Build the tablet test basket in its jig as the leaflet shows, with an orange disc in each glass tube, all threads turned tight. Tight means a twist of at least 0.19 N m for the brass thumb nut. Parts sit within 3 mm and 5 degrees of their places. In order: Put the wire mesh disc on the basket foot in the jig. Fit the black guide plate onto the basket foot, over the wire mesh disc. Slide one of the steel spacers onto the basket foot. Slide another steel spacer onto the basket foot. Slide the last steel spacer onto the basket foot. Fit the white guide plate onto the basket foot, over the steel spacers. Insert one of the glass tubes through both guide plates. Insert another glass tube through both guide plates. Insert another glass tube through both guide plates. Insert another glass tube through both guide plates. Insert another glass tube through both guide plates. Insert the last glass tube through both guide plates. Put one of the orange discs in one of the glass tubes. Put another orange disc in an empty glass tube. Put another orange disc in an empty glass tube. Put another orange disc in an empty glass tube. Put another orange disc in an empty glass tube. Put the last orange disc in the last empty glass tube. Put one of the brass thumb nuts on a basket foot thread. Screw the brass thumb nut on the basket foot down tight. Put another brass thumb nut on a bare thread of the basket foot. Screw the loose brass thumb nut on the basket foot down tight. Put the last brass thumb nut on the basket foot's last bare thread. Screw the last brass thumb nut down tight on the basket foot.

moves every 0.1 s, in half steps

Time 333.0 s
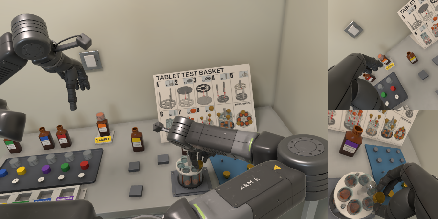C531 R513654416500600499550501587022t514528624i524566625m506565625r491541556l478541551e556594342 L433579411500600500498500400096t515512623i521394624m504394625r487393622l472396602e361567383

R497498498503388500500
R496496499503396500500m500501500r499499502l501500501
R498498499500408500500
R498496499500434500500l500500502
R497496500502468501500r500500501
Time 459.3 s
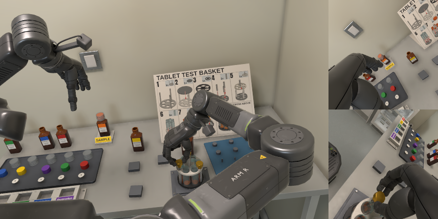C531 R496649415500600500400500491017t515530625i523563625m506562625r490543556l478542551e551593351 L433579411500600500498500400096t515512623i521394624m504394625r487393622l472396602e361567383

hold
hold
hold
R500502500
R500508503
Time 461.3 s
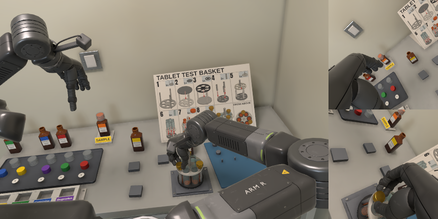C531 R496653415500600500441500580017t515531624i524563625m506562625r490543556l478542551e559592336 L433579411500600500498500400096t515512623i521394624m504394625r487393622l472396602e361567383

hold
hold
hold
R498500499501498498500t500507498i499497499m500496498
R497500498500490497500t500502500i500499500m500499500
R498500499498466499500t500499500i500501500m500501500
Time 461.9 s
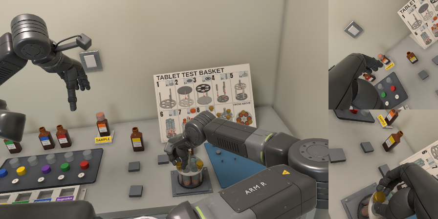C531 R496653415500600500439500579018t514530624i524563625m506562625r490543556l478542551e559592336 L433579411500600500498500400096t515512623i521394624m504394625r487393622l472396602e361567383

R498500499498442499500t500499500i500502500m500501500
R498500499500426500500t500498500i500502500m500502500
R497498498500416500500t500498500i500502500m500502500
R495496496500408500500m500502500
R495496496502404501500
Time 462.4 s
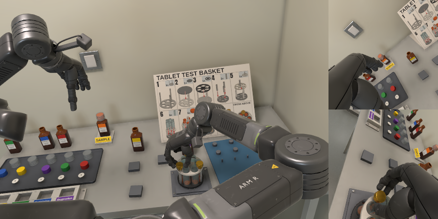C531 R496653415501600500402501521023t514527624i525567625m506565625r490543556l478542551e556594344 L433579411500600500498500400096t515512623i521394624m504394625r487393622l472396602e361567383

R497496498502416501500
R498496499500452500500i500499500m500501500r500499501l500500501
R498496499500484500500i499500500r500498504l500498504
Rt501500500r500499503l501497504
Rr500499506l500499504
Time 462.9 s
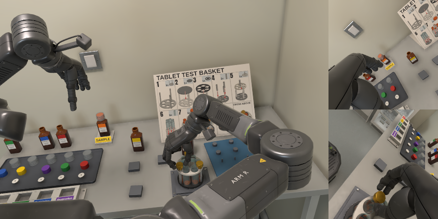C531 R496653415500600500400500492024t515527624i524566625m506566625r490542559l478539554e551596351 L433579411500600500498500400096t515512623i521394624m504394625r487393622l472396602e361567383

Rl501500502
Rr500500502l500500502
R498500499r500500502
R498500499r500500502l500500502
hold
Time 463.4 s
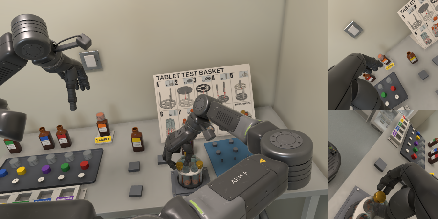C531 R496653415500600500400500492024t515527624i524567625m506566625r490541564l478540557e551596351 L433579411500600500498500400096t515512623i521394624m504394625r487393622l472396602e361567383

Rm501501500r500500502l501500502
hold
Rr500499501
Rt500502500i500498500m500499500r500499501l500500501
Rt500503500i500499500
R498498499500506500500t501513496i499494498m499494498r500500499l500500499
R498498499500534500500t500502500i500497500m500497500r500501500l500500501
R500498497500570500500t501509498i500495499m500497499r500500499l501500500e529490452
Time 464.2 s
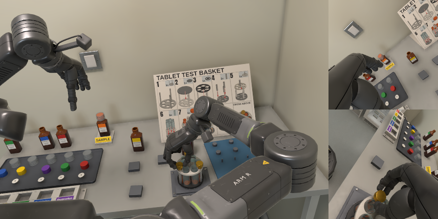C531 R496654415500600500400500508019t514530624i524565625m506564625r490541566l478539559e552596349 L433579411500600500498500400096t515512623i521394624m504394625r487393622l472396602e361567383

R498496496501588498500t502518494i499490497m500493497r500500497l501500498
R498498496500594500500t503522492i498489496m499491496
R498498499500588500500i498488496m499490496r500500497
R498496499500582500500t504519494i498489497m500491497r500500497l500500498e513486468
R496496499502570501500t504517494m500492497l500500498
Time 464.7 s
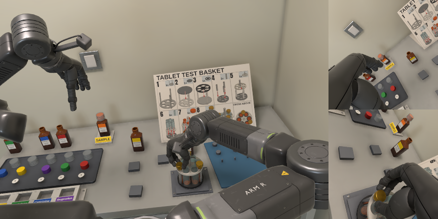C531 R496654415500600500433501574016t514532624i524564625m506563624r490540561l479540556e559593337 L433579411500600500498500400096t515512623i521394624m504394625r487393622l472396602e361567383

R496496499502542501500t504511497i498492498m500496499r500500497l500500498
R497496500500516500500t503510497i498494498m500497499r500500497l501501498
Rl501501498
Rt503510497r500501497l500501498
hold
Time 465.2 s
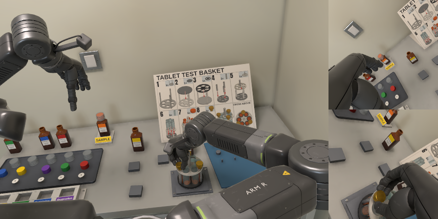C531 R496654415500600500443500582017t515531624i524564625m506563624r490541558l479541553e559592336 L433579411500600500498500400096t515512623i521394624m504394625r487393622l472396602e361567383

Rt501505499i500497500m500499500r500500499
R497496498500498500500t499500500i500501500m500501500r500499501l501500501
R497496498500478500500t500499500
R498498499500452500500t500499500i500502500m500502500
R498498499500430500500
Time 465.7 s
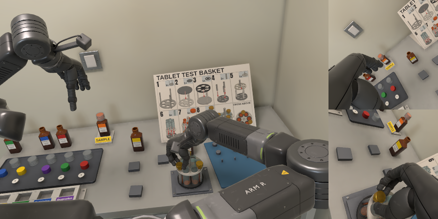C531 R496653415500600500426500567021t515529624i524566625m506564625r491540558l479541553e559593337 L433579411500600500498500400096t515512623i521394624m504394625r487393622l472396602e361567383

R498498499500418500500
R497498498500408500500
R497498498502402501500
R497498498502408501500
R497498498502442501500t500499500r500500501
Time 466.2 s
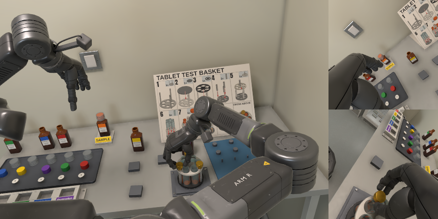C531 R496653415500600500400500496022t515529624i524566626m506565625r491540558l479541553e553597349 L433579411500600500498500400096t515512623i521394624m504394625r487393622l472396602e361567383

R498496496500476500500
hold
hold
R498498499r500500501l500499501
Rt501501500i500499500r499500507l500498506
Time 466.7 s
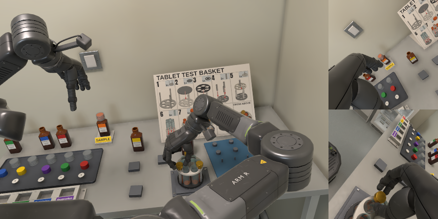C531 R496653415499600500400499492023t515528624i524566626m506565625r491540560l479540554e551597351 L433579411500600500498500400096t515512623i521394624m504394625r487393622l472396602e361567383

R498498499501504498500t501509498i499495499m500497499r499501506l500499505
R498498499501524498500t502519494i499490497m500492497r499501502l500500502
R500498497500560500500t503528489i498486495m500487495r500500497l501500497
R500498497500584500500t503525491m500489496r500500497l501500497e532488445
R497496498500592500500i498488496r500500497
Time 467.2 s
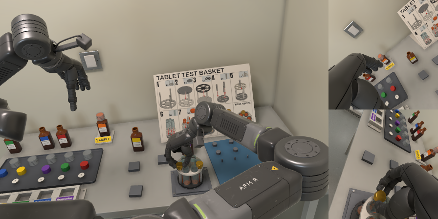C531 R496654415500600500406500535016t514532623i524564625m507563624r490540562l479539556e556596344 L433579411500600500498500400096t515512623i521394624m504394625r487393622l472396602e361567383

R497496498500590500500t503521492m499490496r500500497l500500498
R497498498500584500500t503520493i498490497m499491497l500500498
R498498499500578500500t503517494i498491497m499493497r500501497l500501498
R497496500502550501500t503515496i498492498l500501498
R497496500502522501500t503513496i499493498m500494498r500501498
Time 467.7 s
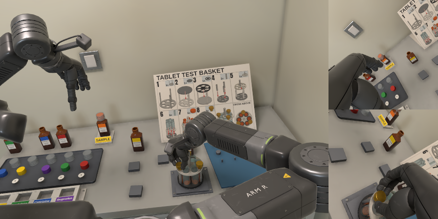C531 R496653415500600500442500582017t514531624i524564625m506563624r490541558l479540553e559594336 L433579411500600500498500400096t515512623i521394624m504394625r487393622l472396602e361567383

Rt503513496m500495498r500501498l500501498
Rt502512496i499494498m500496498
Rm500496499r500501499l500501499
Rt501506498i499497499m500498499
R498498499500498500500t500501500i500499500m500499500r500500501l500499501
R498498499500484500500t500499500i500501500m500501500l500499501
R498498499498456499500t500499500i500502500m500502500
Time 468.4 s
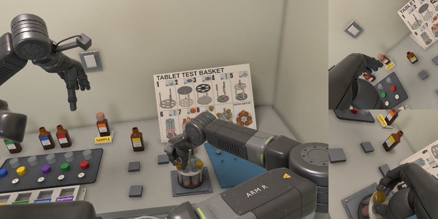C531 R496653415500600500440500580019t515529624i524564625m506563624r490541557l478541552e559594336 L433579411500600500498500400096t515512623i521394624m504394625r487393622l472396602e361567383

R498498499500432497500m500502500
R497498498500416500500
R497498498502408501500
R497498498502402501500
R497496498500406500500
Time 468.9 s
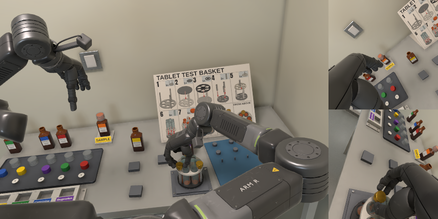C531 R496654415500600500402500520022t515529624i524566625m506565625r490541557l478540552e555597345 L433579411500600500498500400096t515512623i521394624m504394625r487393622l472396602e361567383

R497496498500436500500
R498496499500472500500
hold
hold
hold
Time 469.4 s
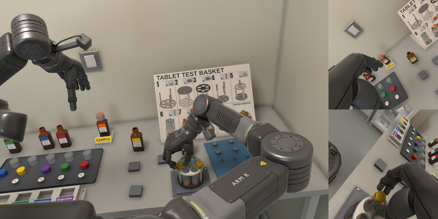C531 R496653415500600500400500492022t515529624i524566625m506565625r490541557l478540552e551598351 L433579411500600500498500400096t515512623i521394624m504394625r487393622l472396602e361567383

hold
R497498498500502500500t500501500i500499500m501499500r500499509l501499508
R497498498500510500500t500505499i499498500r500499508l501499507
R498498499501542498500t502519495i499492498m500493498r500500505l501499504
R498498499501574498500t503530488i498486495m499487494r500501498l500501498e531488446
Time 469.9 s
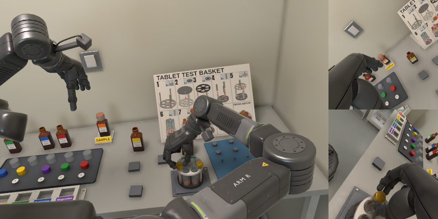C531 R496653415500600500400500504018t515531624i523564625m507564624r490540565l479539559e553598349 L433579411500600500498500400096t515512623i521394624m504394625r487393622l472396602e361567383

R498496496502590501500t504531487i498485495m499486494r500500497l501500497
R497496498502592501500t504526490m499487495r500500497
R497498498500588500500t504524491i498487496m500489496r499500497l501501498
R496496499500582500500t504521492i498488496m500490496l500500498
R497496500500564500500t503518494i499491498m500492497r500500497l500500498
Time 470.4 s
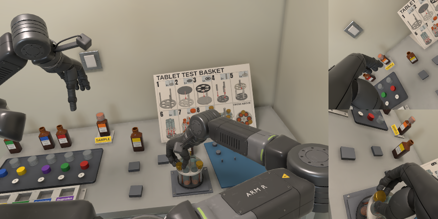C531 R496653415501600500431501572016t514532624i524563625m506563624r490541560l479540555e559595337 L433579411500600500498500400096t515512623i521394624m504394625r487393622l472396602e361567383

R497496500502536501500t503515495i499493498m500494498r500501497l500500498
Rt503513496i499494498m500495498l500501498
Rt502510497i499495498m500496498r500501498l500501498
Rt502509498r500501498
Rl500501499
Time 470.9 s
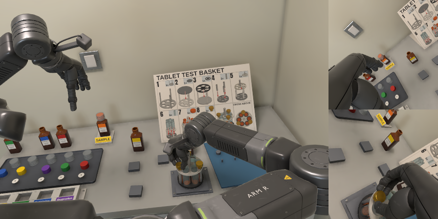C531 R496653415500600501443500582018t515531624i524564625m506563624r490542556l478541551e559595336 L433579411500600500498500400096t515512623i521394624m504394625r487393622l472396602e361567383

Ri499496499m500497499
R497498498500498500500t501504499i500499500m500499500r500500501
R497498498500494500500t500500499i500501500m500501500l500499501
R497498498498470499500t500499500i500501500m500501500e498494506
R498498499498442499500t500499500i500502500m500502500
R497498500500422500500
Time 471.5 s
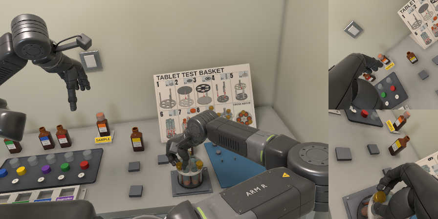C531 R496653415501600500427501569021t515529624i524565625m506564625r490542557l478541552e559595337 L433579411500600500498500400096t515512623i521394624m504394625r487393622l472396602e361567383

R498498499502412501500e483524537
R497498498502406501500i500499500
R497498498500402500500
R497496498500418500500
R497496498500456500500
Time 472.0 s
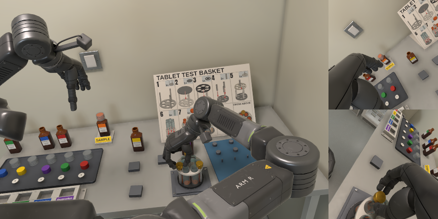C531 R496653415500600500400500498022t515528624i524565625m506565625r490542557l478541552e552599350 L433579411500600500498500400096t515512623i521394624m504394625r487393622l472396602e361567383

hold
hold
hold
R498498499500502500500i500499501m500499501r500498509l501498508
R497498500500510500500t501504499i499500500m500499500
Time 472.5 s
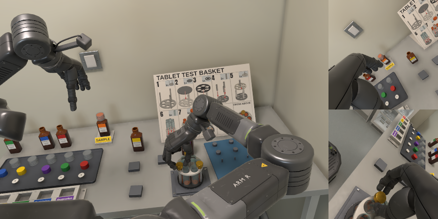C531 R496653415500600500400500492022t514528624i524565625m506565625r490541559l478540553e551600351 L433579411500600500498500400096t515512623i521394624m504394625r487393622l472396602e361567383

R498498499500542500500t502516496i499494498m500494498r500499505l501499504
R500498497501574498500t503526491i498488496m499489495r500501498l501501498e532486449
R498496496501590498500t503527490i498487496m499489495r500500497
R497496498502592501500t504524491r500500497
R497496498502588501500t504522492i498488496m500490496r500500497l500500498
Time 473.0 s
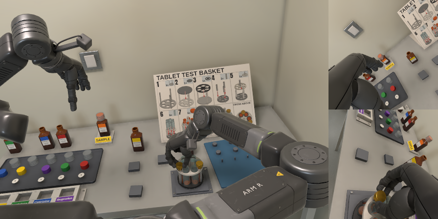C531 R496654415501600500413501549016t513532624i524564625m506563624r490540562l479539556e558597340 L433579411500600500498500400096t515512623i521394624m504394625r487393622l472396602e362567383

R497496498500582500500t504520493i498489497m500492497l500500498
R496496499500566500500t504517495i499491498m500493498r500500497l500500498
R496496499502536501500t504515495i499493498m500494498r500500497l500501498
Rt504513496i499494498m500495498l500501498
Rt503509498i499496499m500497499r499501498l500501498
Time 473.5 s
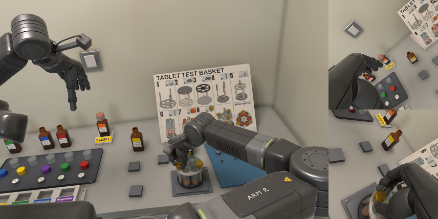C531 R496653415500600501443499582017t514532624i524564625m506563625r491540558l479540553e559596336 L433579411500600500498500400096t515512623i521394624m504394625r487393622l472396602e361567383

Rt502507498i499496499m500498499
Rt502504499i499497499m500499500
R497496498500498500500t501502500i500499500r501500500
R497496498500492500500t500501500i500501500m500500499r501499501l500500501
R498498499498470499500t500500499m500501500
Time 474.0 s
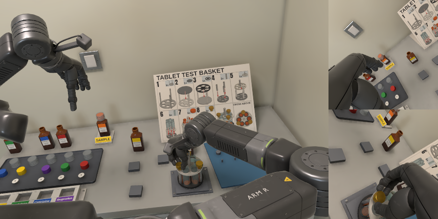C531 R496653415500600501441499581019t514529624i524564625m506563625r491541557l478541552e559596336 L433579411500600500498500400096t515512623i521394624m504394625r487393622l472396602e361567383

R498498499498442499500t500500499i500502500m500502500e493496517
R498498499500424500500t500499499i500502500m500502500
R498496499500414500500
R498498499500408500500
R498496499500404500500r500500502l500500501
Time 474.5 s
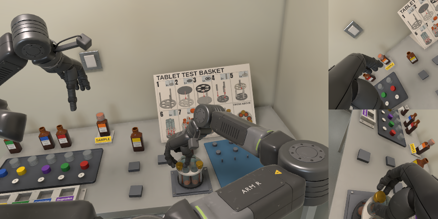C531 R496653415501600500405501530023t514528623i524567625m506565625r491540558l478541553e556597344 L433579411500600500498500400096t515512623i521394624m504394625r487393622l472396602e361567383

R497498498502416501500t501499501r499500503l500500503
R497498498502452501500m500501501r499499504l500500503
R497496498500484500500r500500502l500500503
Rr500500502
Rr500500502l500500502
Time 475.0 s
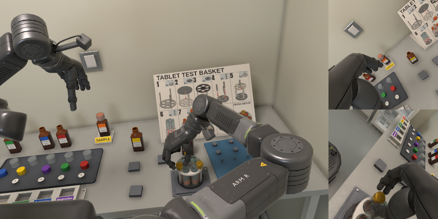C531 R496653415500600500400500491025t515527624i524567625m506566625r490540562l478541556e551599351 L433579411500600500498500400096t515512623i521394624m504394625r487393622l472396602e361567383

Rt500502500i500498500m500498500r500500504l501498503
R498500499500502500500t500503499m500498499
R498500499501506498500t501513497i499494499m500494498r500501501l501499500
R500498497501534498500t502524492i498489496m500489495r500500497l501500497e517490473
R500496497500570500500t503528490i498487496m500488495
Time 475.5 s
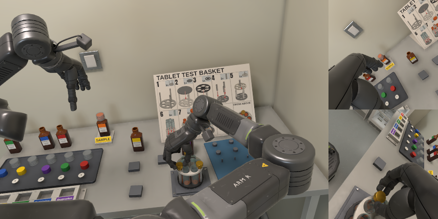C531 R496654415501600500400501501017t515531624i524564625m506563624r490540564l479539558e553599349 L433579411500600500498500400096t515512623i521394624m504394625r487393622l472396602e361567383

R497496498500590500500t503525491i498488496r500500497
R497496498502592501500t503522492r500500497l500500498
R497496498502588501500t503520493i498489497m499490497l500500498
R497496498500582500500t503518494i499491497m499492497r500500497l500501498e515486466
R496496499500570500500t503515495i499493498m499493498r500500497l500501498
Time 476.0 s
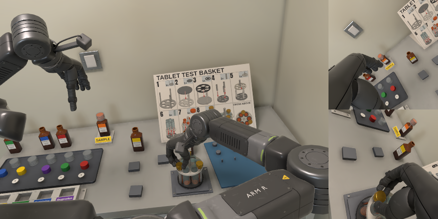C531 R496654415500600500424500565016t515532624i524563625m506563625r491540560l479539555e559596337 L433579411500600500498500400096t515512623i521394624m504394625r487393622l472396602e361567383

R497496500502542501500t502512496i499494498m500495498l500501498
Rt502510497i499495498r500501498l500501498
Rt502510497m500496498
Rl500501499
Rt502511497i499495499r499501499
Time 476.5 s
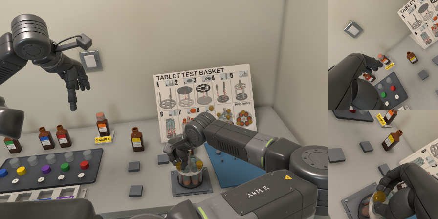C531 R496653415500600501443500582017t515531624i524563625m506563624r490541557l478541552e559595336 L433579411500600500498500400096t515512623i521394624m504394625r487393622l472396602e361566383

Rt501505499i500498500m500498500
R496496499500496500500t499500500i500501500m500501500r500499500l500499500
R497498498498474499500t500499500r501499501
R498498499498448499500t500499500i500502500m500502500
R498498499500428500500
R498498499500416500500
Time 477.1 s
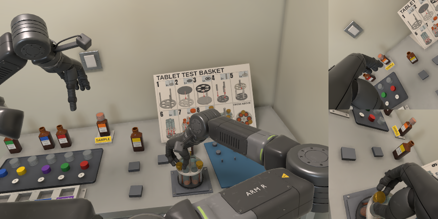C531 R496653415500600500421500561022t515528624i524565625m506564625r491540558l478540552e558596338 L433579411500600500498500400096t515512623i521394624m504394625r487393622l472396602e361566383

R498498499500408500500i500499500
R497498498500404500500l500500501
R497498498502412501500i500499500m500501500r500500501e465506559
R497498498502444501500
hold
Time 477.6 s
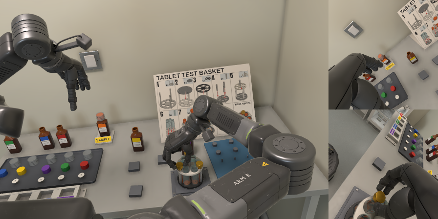C531 R496653415500600500400500493022t515528624i524565625m506565625r491540558l478540552e551598351 L433579411500600500498500400096t515512623i521394624m504394625r487393622l472396602e361566383

hold
hold
Rr499500502l501499503
R498498499498502499500t500501500r499500508l501499507
R498498499498510499500t501512497i499495499m500495499r499500506l501499505
